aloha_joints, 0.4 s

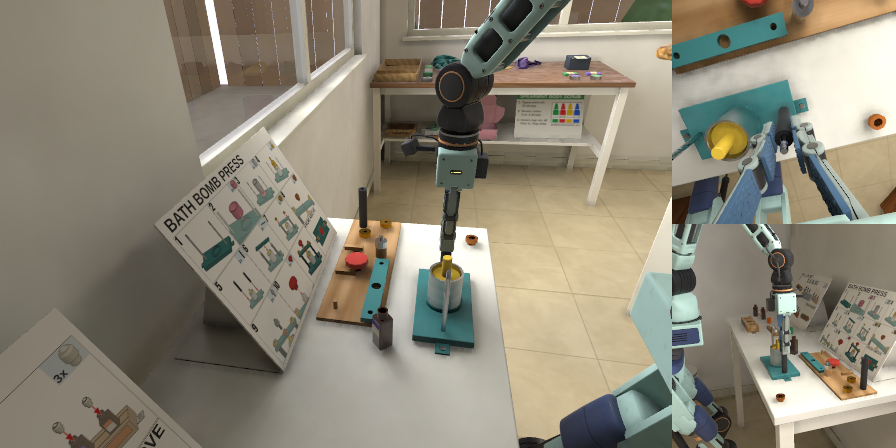R joints 45 22 7 119 -4 38 -35, 355 -257 107, 1 -1 -100, 0 -100 1, 19. Torso joints 362. Base. Camera 387 431 533, 22 -83 -50, -97 -23 -5
[0.778, 0.386, 0.125, 2.082, -0.074, 0.667, -0.606, 0.14, 0.362, 0.000, 0.000, 0.000]

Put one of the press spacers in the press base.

[0.770, 0.392, 0.122, 2.077, -0.081, 0.673, -0.597, 0.24, 0.362, 0.000, 0.000, 0.000]
